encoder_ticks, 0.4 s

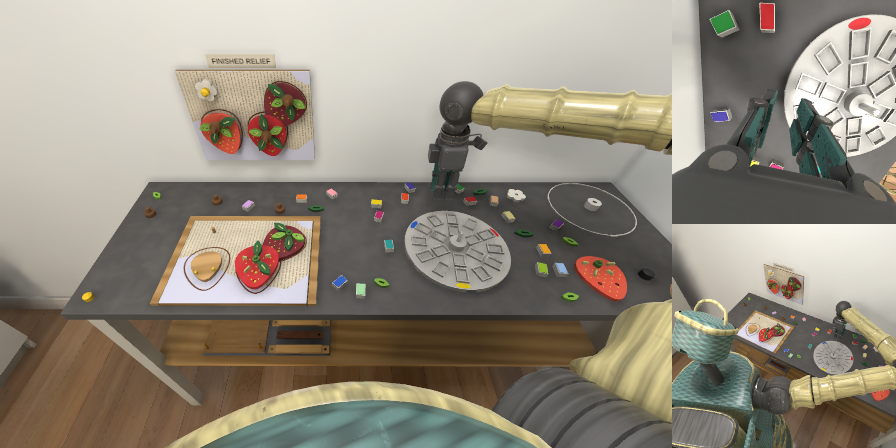R joints 141 76 33 113 95 83 -32, 604 -524 89, -3 -6 -100, -90 45 0, 29. Torso joints 561. Base. Head -22 46. Camera 125 -31 610, 64 -26 -72, -37 -93 0
3648,2910,2428,3335,3134,2992,1680,29,561,0,0,2048,1799,2571

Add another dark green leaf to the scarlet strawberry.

3674,2962,2410,3205,3091,3027,1394,29,561,0,0,2048,1799,2571
